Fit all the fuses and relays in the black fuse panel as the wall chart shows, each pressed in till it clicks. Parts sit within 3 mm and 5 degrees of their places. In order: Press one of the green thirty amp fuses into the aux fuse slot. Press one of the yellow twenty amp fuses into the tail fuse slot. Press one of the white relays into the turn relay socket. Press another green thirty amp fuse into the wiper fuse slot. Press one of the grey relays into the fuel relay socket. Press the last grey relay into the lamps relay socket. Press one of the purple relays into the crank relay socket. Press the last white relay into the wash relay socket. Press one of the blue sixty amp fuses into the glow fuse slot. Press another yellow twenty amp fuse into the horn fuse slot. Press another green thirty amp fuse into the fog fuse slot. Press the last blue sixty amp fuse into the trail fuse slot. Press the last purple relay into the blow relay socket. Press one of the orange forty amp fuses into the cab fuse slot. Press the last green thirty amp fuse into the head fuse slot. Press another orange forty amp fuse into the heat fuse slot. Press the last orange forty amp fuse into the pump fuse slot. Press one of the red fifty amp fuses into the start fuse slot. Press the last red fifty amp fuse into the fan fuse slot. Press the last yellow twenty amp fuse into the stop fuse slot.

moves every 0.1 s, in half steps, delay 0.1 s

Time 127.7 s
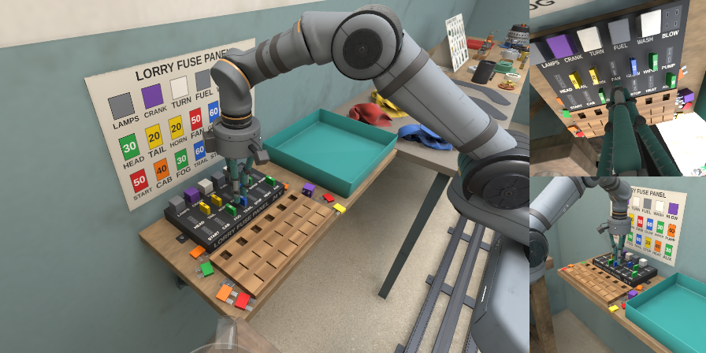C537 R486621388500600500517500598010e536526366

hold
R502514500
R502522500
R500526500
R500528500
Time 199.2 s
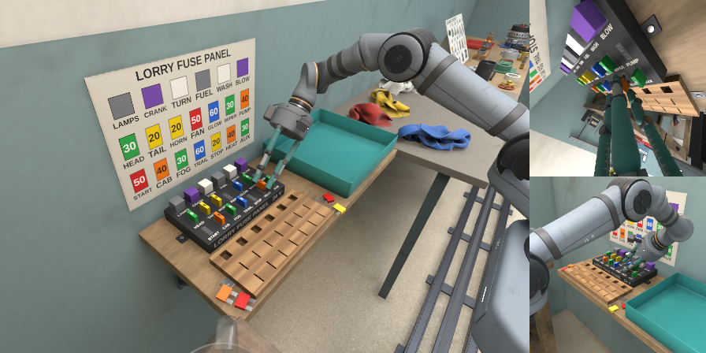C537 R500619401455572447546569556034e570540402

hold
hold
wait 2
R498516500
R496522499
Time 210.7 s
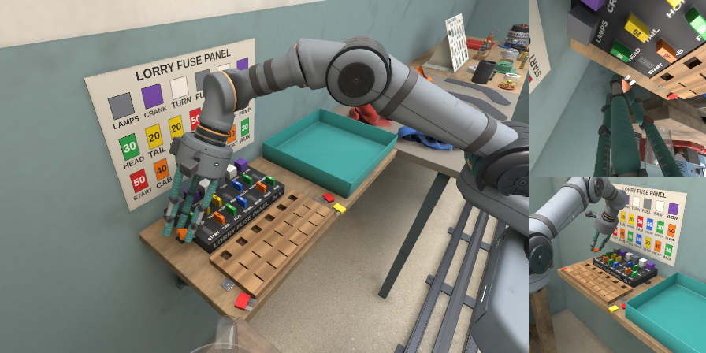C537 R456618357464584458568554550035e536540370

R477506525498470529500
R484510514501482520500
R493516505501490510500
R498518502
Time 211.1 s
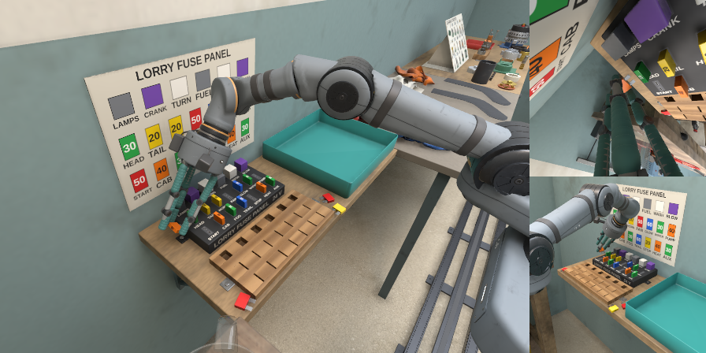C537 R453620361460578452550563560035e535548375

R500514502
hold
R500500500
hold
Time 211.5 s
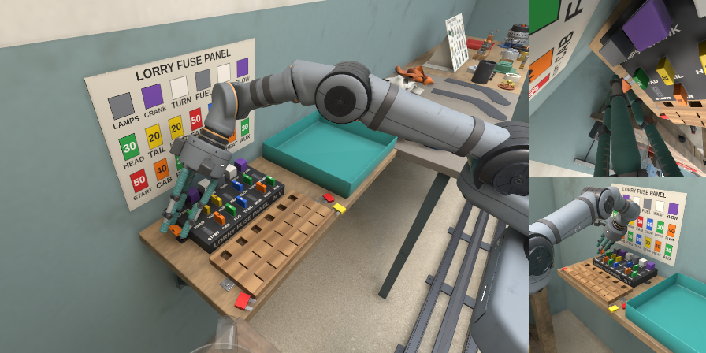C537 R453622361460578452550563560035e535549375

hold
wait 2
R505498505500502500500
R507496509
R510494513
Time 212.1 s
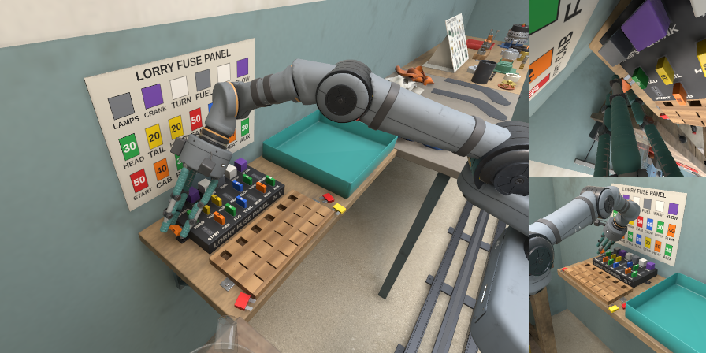C537 R453621362459578452550563559036e536548376

R510494513
R510494513
R510494511500500500500
R510496511
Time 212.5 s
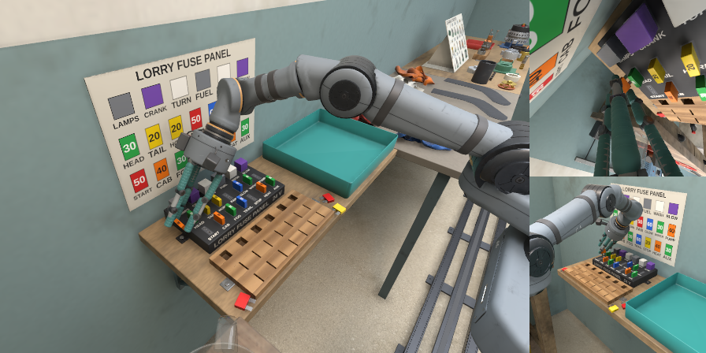C537 R455620365459578452550563559035e538547377

R507498509500500500490
hold
R500500500
hold
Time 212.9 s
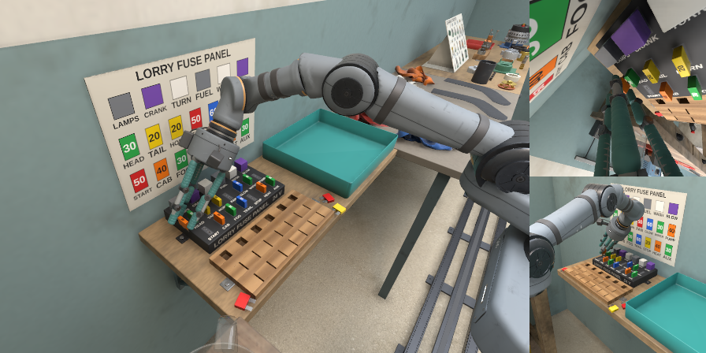C537 R456620366459577452550563559034e538546378

hold
hold
hold
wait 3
R498496500
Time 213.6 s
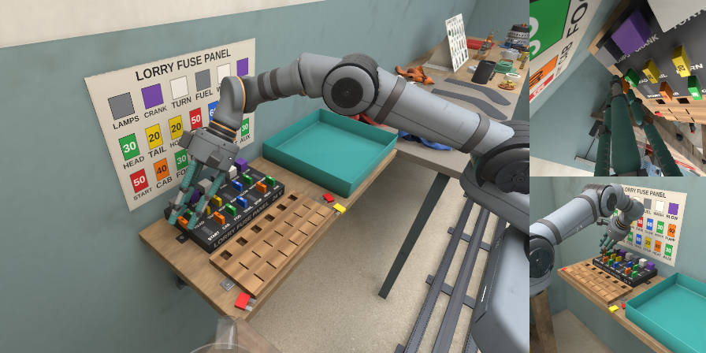C537 R456620365459578452550563559034e538546378

R500482500
R500466500
R505456503
R510458513
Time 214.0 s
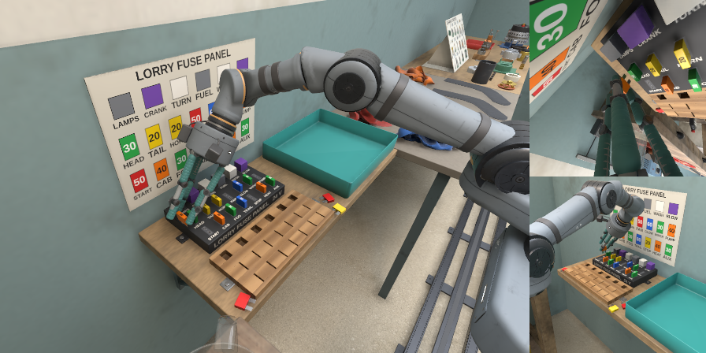C537 R456615366459578452550563559034e539544377

R527474537498500500500
R547492560496500503500
R562500578
R567500585496498503500
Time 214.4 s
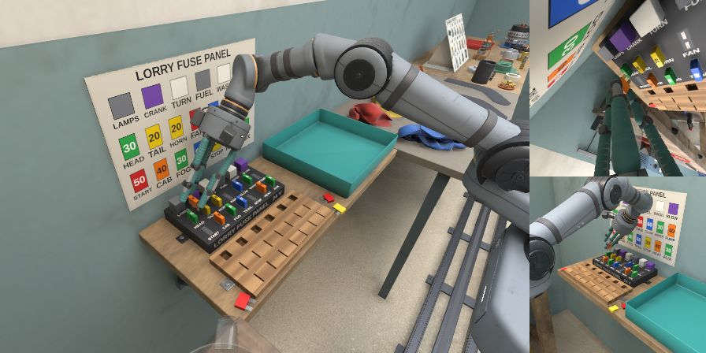C537 R465610377458576451549565558034e546540385

R567500587
R567502589496500501500e544516556
R569502589496500501500e544522556
R569502589496498503500
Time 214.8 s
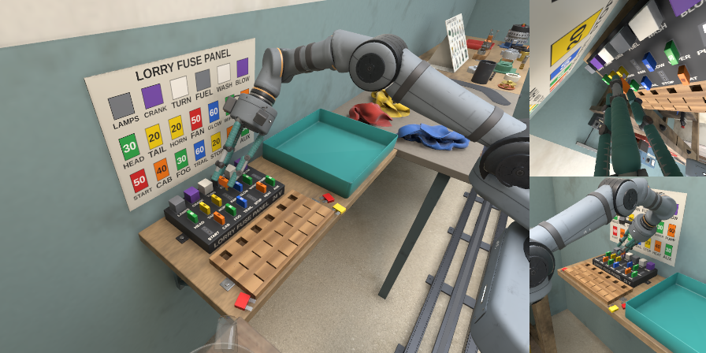C537 R479610394457575450548566557034e554541393

R567502585496498503500
R564506582
R549518564498500500500
R532530540
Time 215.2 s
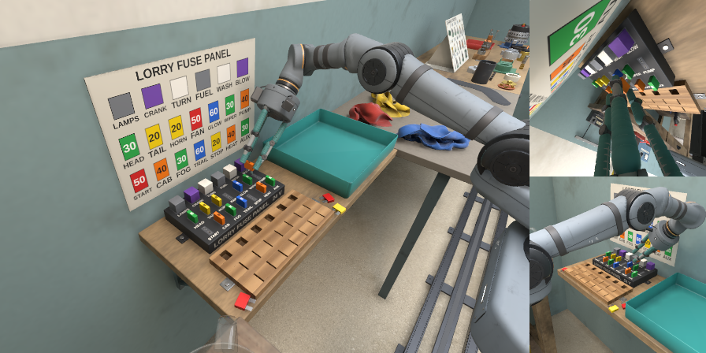C537 R494612413456573448547569556034e564549407

R513532518
R503526506
R498514500
hold
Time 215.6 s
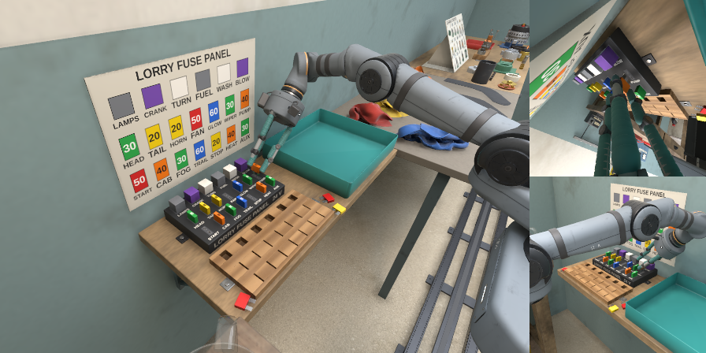C537 R496617416456573447547569556034e564553409

R500500500
hold
hold
hold
hold
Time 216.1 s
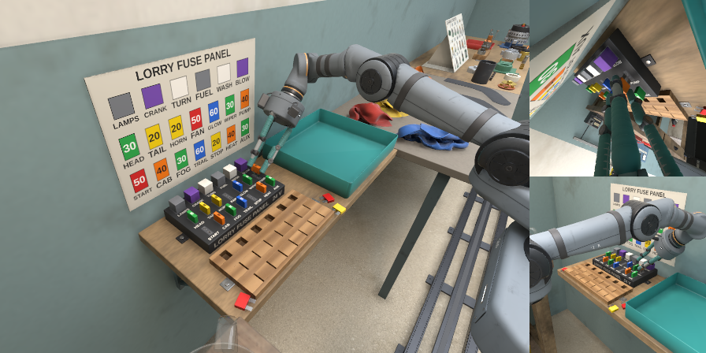C537 R496617416456573448547568556034e564553408

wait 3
R500502500
R500506500500500502500
R500510500
R502512502
R502514502
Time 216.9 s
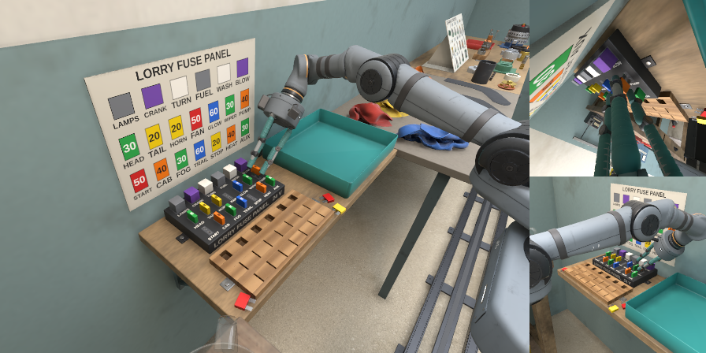C537 R496618415455572447546569556034e565553409

R502520502
R500522502
hold
hold
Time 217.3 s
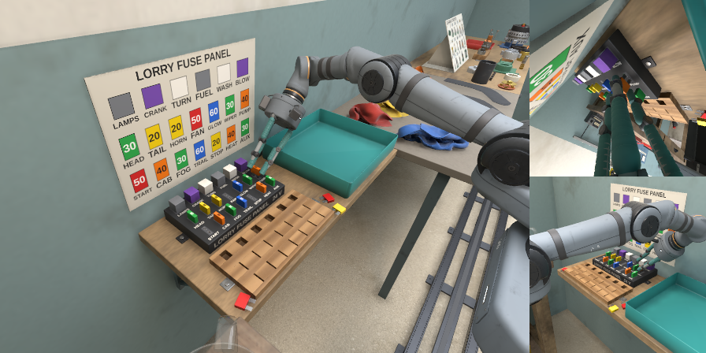C537 R496618415454572447545570556034e565554409

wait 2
R500506502
R500494502
R500488502
R502488500
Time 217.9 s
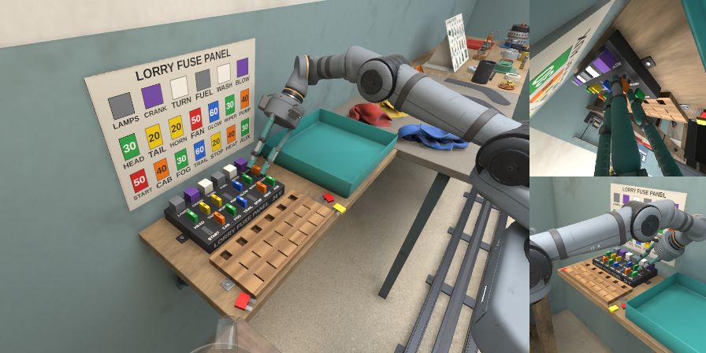C537 R496618416455573448546569556034e564553409

R502498500
R500506500
hold
R500502500
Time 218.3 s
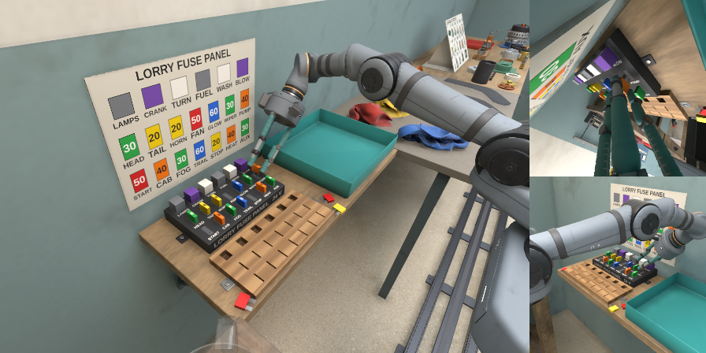C537 R496617416456573448546569556034e565552409

hold
R500502500
hold
hold
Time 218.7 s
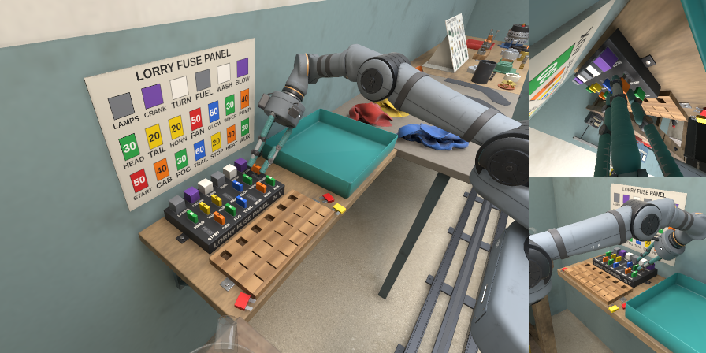C537 R496617416456573448546569556034e565553409

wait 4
R500502500
R500504500
R500508500
R500510500
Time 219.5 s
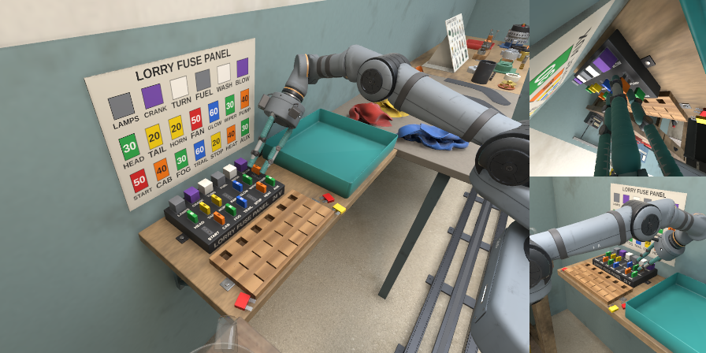C537 R496618416455573448546569556034e564553409

R500514500
R500516500
R500514500
R500508500500500500500
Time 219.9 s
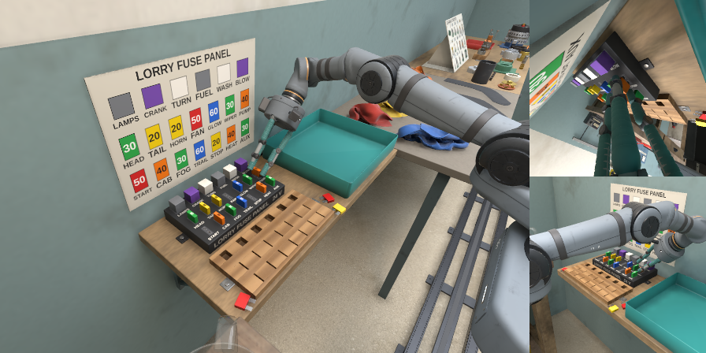C537 R497620416455572447546569556034e565554409

hold
hold
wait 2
R498514498
R495520497
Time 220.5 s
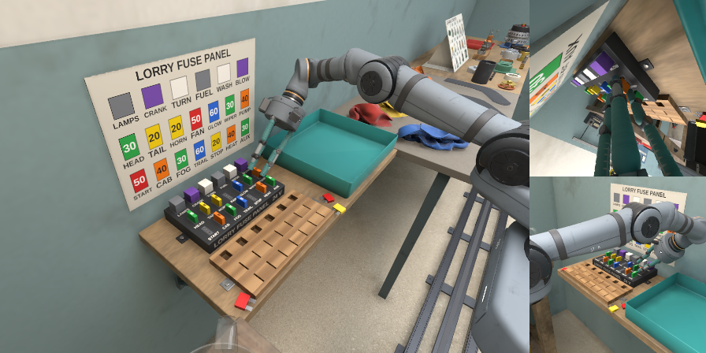C537 R497620416455572447546569556034e565554409

R495526495
R495526495
R493526495
R493528493
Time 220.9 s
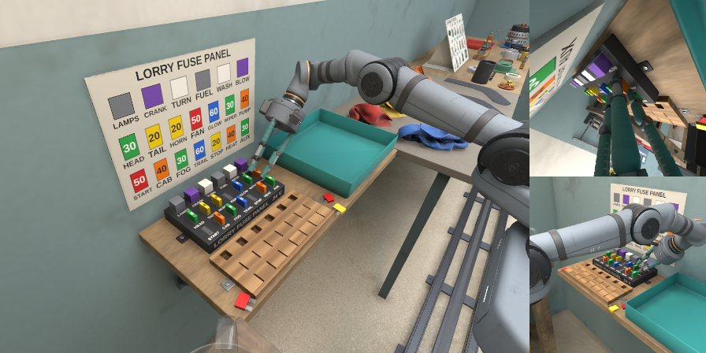C537 R497621416454572448545570556034e565555409

R495522495
R495512497
R498506498
R498500500
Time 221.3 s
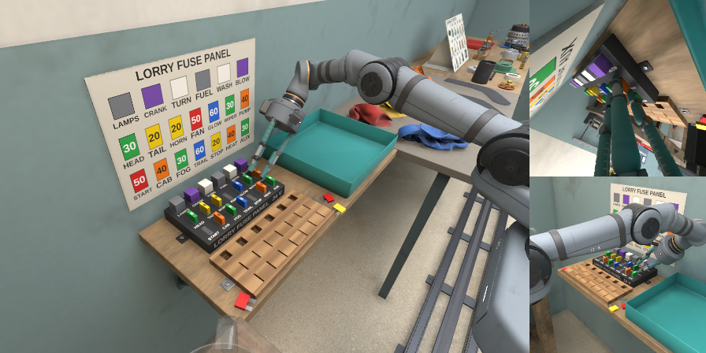C537 R497621416455572448546569556034e565555409

R500498500
hold
hold
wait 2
R500500500500500500510
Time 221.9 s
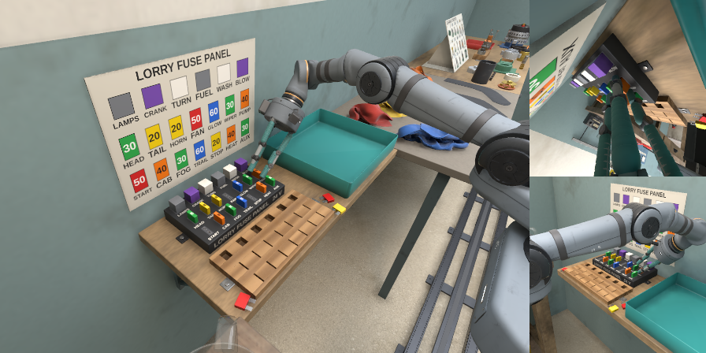C537 R497621416455572448546569556034e565554409

R500500500500500500508
hold
R500502500
hold
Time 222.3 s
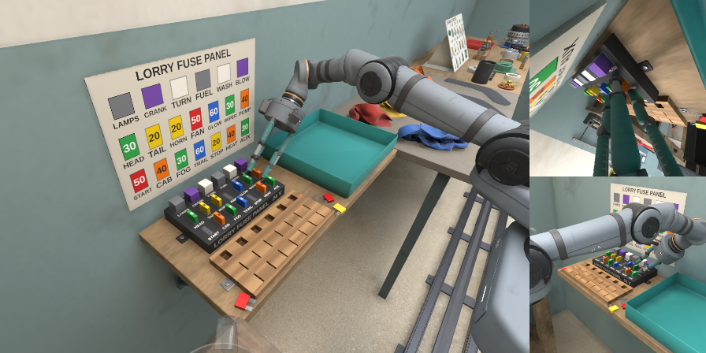C537 R497621416455572448546569556042e565554409

hold
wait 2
R500484500
R500468498
R501462494500502498500
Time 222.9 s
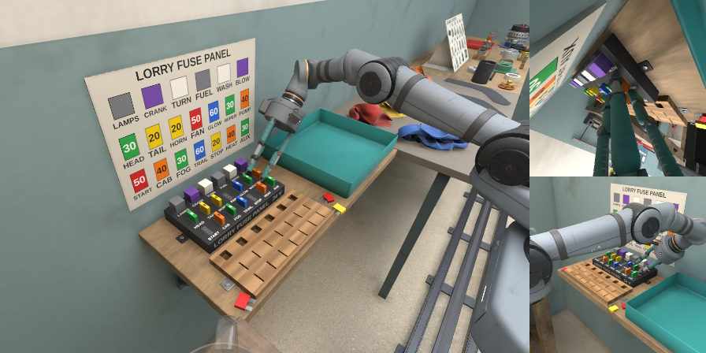C537 R496619416455572448546569556042e565552409

R499468482499506494460
R498482458498516484460e508438471
R496492430496526472460e505422449
R497496409497536464500e500412431
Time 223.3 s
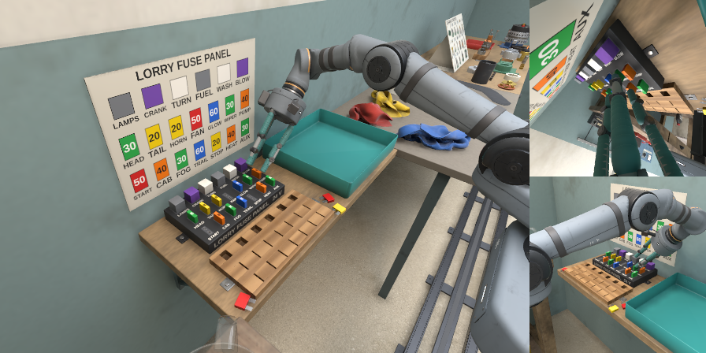C537 R496614411456574450553567552036e566544405

R498498401498544460500
R500500399498548458500
R498500401500548460500
R496500402501550462500
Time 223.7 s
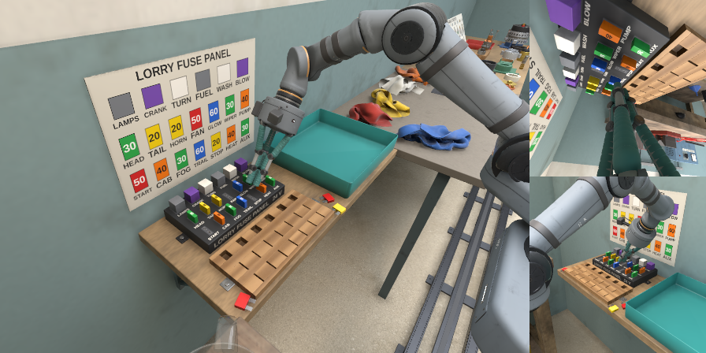C537 R495613391464585460582549529002e565526389

R498500399503552463500
R498500399505554465500
R496500400505554467500
R496500400508556469500
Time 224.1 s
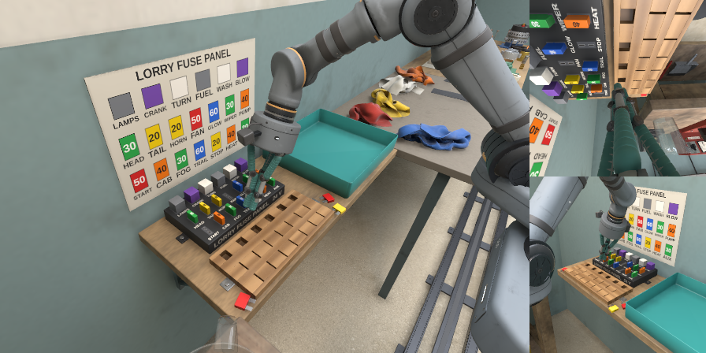C537 R494613367477594475597522490002e558513366

R496502400510558470500
R496508400510558474500
R496518402513558476500
R496536404513556478500
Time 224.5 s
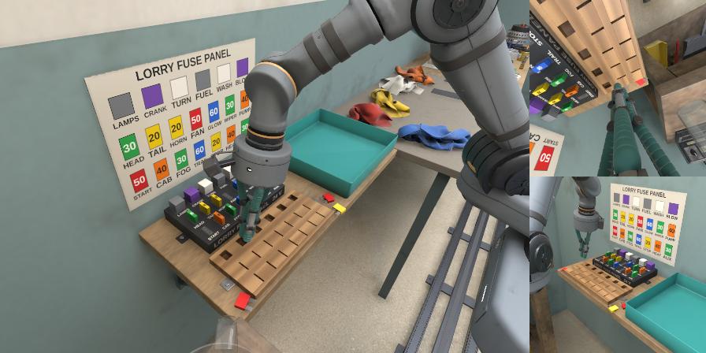C537 R493614347487598487590506456001e552510352

R497552409514550482500e446532421
R496558432511536490500
R498556458507522495500
R499542480502512498500
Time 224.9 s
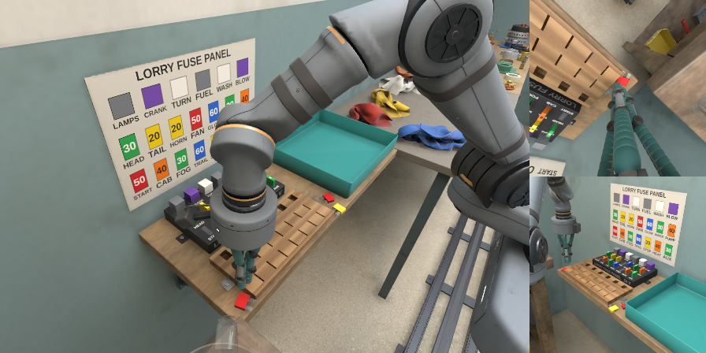C537 R491625328499600500568501427001e539517333

R501526494
R502512500
hold
hold
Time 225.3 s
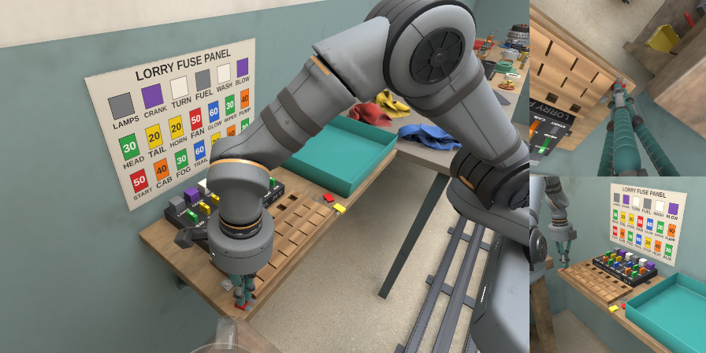C537 R492630326499600501566501424001e537519333

hold
R500504500
R500508500
R500508500
R500506500500498500500
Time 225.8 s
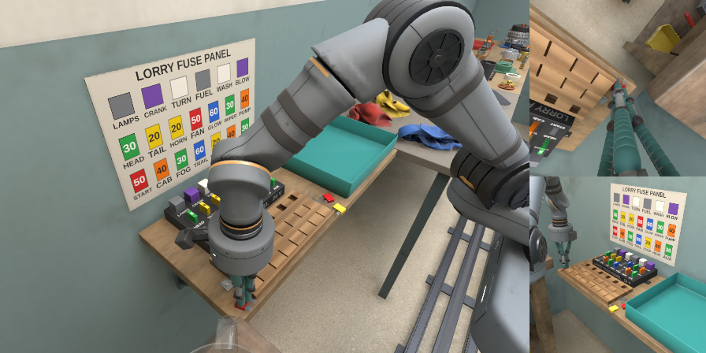C537 R492631326499600500566501425001e537520333

R496504499500488500500
R493504497500476500500
R489506495500466500500
R487506496500460500500
